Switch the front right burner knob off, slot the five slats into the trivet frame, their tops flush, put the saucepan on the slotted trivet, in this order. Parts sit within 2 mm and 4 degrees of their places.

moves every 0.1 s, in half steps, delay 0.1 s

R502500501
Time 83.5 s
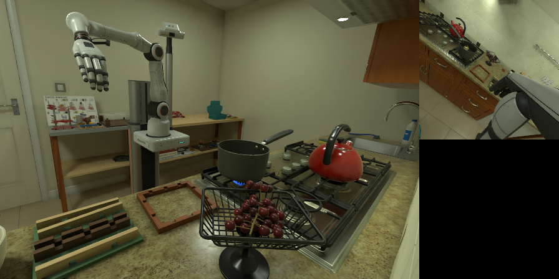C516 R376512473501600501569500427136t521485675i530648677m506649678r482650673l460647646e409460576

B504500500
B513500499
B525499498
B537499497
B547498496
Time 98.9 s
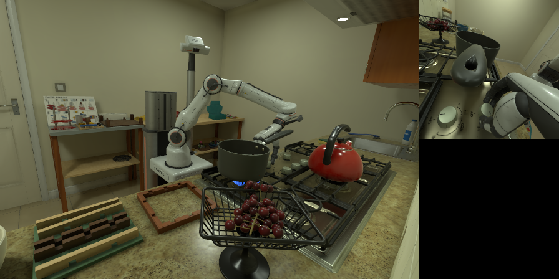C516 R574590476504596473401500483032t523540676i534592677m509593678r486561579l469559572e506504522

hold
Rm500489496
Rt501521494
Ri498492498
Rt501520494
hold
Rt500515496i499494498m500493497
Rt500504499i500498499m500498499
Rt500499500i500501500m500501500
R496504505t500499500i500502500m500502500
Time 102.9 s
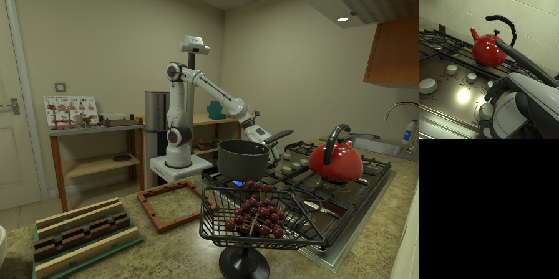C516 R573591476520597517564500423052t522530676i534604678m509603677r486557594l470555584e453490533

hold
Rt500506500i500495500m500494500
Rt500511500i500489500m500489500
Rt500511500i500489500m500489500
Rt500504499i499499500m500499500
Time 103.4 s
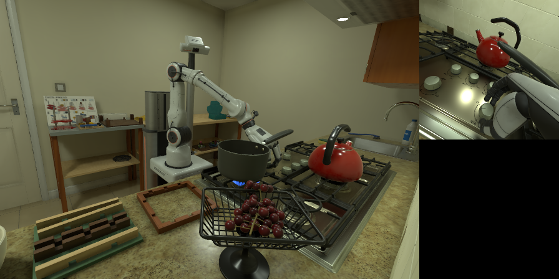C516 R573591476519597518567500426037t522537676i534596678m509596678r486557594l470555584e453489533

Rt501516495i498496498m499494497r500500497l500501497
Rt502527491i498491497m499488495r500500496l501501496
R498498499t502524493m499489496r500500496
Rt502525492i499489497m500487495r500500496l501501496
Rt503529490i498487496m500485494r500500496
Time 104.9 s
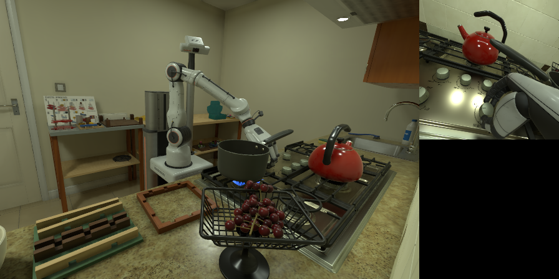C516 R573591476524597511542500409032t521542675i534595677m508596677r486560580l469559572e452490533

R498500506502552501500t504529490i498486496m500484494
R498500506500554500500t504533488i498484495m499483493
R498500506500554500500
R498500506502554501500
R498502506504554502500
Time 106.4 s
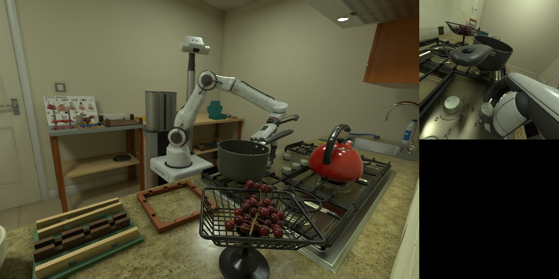C516 R574590477511596475409499459031t523541675i534594677m508594676r486561579l468559572e500501524

R497504503503546499500
R496504505503534499500
R494504504502522501500
Rt505529490i497486496
Rt503518495i498492498m500492497
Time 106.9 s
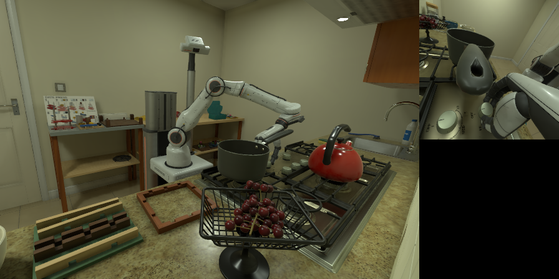C516 R574590477502596473400499490031t519542675i535594677m508594677r486561579l469559572e507506521

Rt501503500i500499500m500499500
Rt500499500i500501500m500502500
Ri500502500
Rt499500499i500502500m500504500
Rt500500499i500503500m500504500
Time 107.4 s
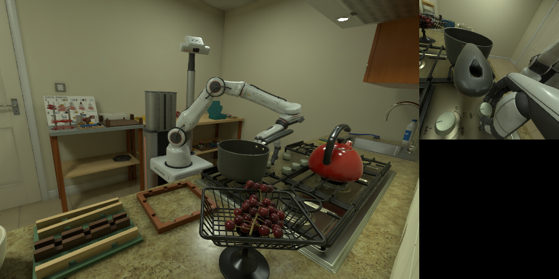C516 R574590477502596473400499491037t520538676i535596677m508595677r486561579l469559572e507505521

Rt500493500i500507500m500507500r500498503l501498503
Rt501492501i499506500m500505501r500499505l500498505
Rt501492501r500496507l501497508
Rt501497501i499501501m501501501r500498508
Rr500500505l501500504
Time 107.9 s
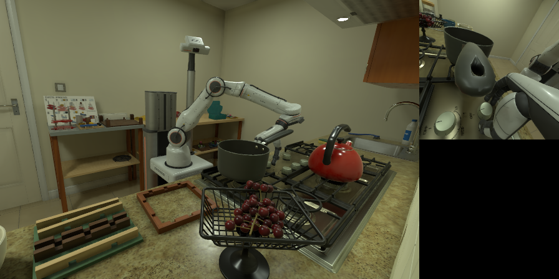C516 R574591477502596474400499491052t521529676i534603677m508603678r486558586l469556579e507505521

Rr500500506l501500502
Rt500501500r500500503l500500502
Rr500500503l500500502
Rr500500502l500500502
R497492501
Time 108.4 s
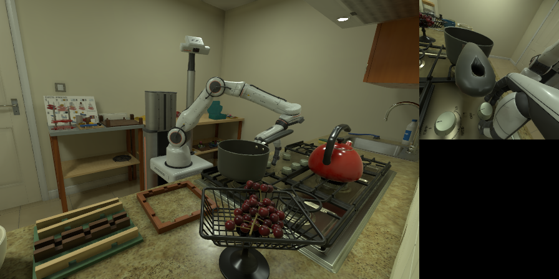C516 R574591477502596474400499491052t521530676i534603678m509603678r486558593l469556583e507505521

R493474506l501499501
R487460512500496500500
R479460520502486501500
R475466524503478503500
R471472529504470506500
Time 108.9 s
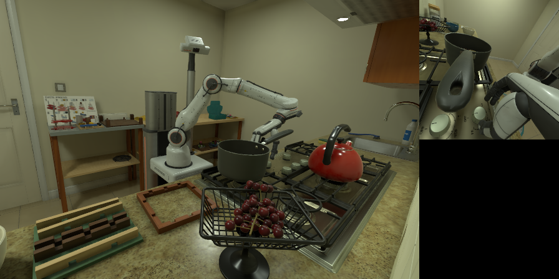C516 R571583480503597475401499483052t521530676i534603678m509603678r486557594l470555584e502502523

R471478529504466506500
R473476524504466506500
R475470518504466506500
R478466511504466506500
R483464504504466506500
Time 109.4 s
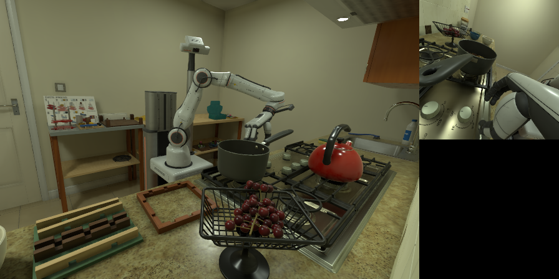C516 R564576487506598480412496452052t521530676i534603678m509603678r486557594l470555584e488495528

R488458497506466507500
R490456492506466507500
R491454490505466504500
R491454490503464503500
R490456492502466505500
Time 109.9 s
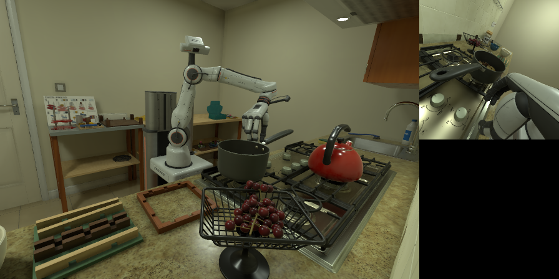C516 R562565486506599488433495426052t521530676i534603678m509603678r486557594l470555584e475491530

R492456493504466506500
R493454491505466504500
R491454490505466504500
R491454490503466503500
R491454490503464503500
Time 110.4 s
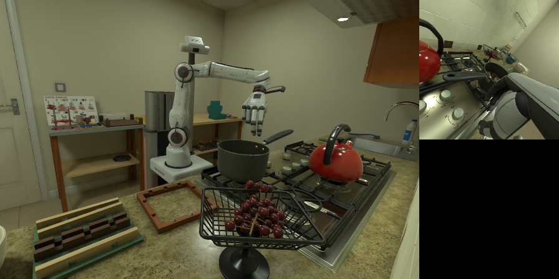C516 R560553484504600494462496408052t521530676i534603678m509603678r486557594l470555584e464490530

R491456490505466504500
R491456490505466504500
R493458491503468503500
R492462493501472503500
R493474495502480501500
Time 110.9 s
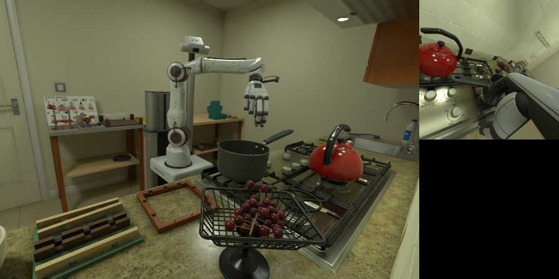C516 R558541482501600499494499400052t521530676i534603678m509603678r486557594l470555584e454489531

R497484497502488501500
hold
hold
hold
R498498499
Ri500501500
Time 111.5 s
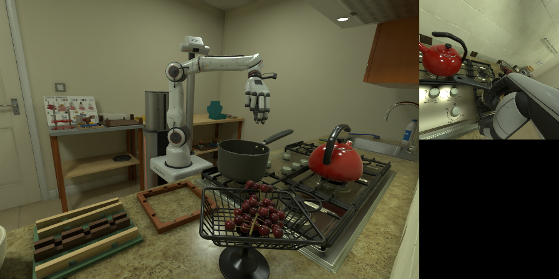C516 R558538481500600500502500400052t521530676i534603678m509603678r486557594l470555584e452490532

Rt500492502i498511502m499491495
Rt500477503i495525503m498473475
Rt501468501i491536499m499461449
Rt501468498i492532496m501472441
Rt500477496i493519495m501489462
Rt500487497m501500482
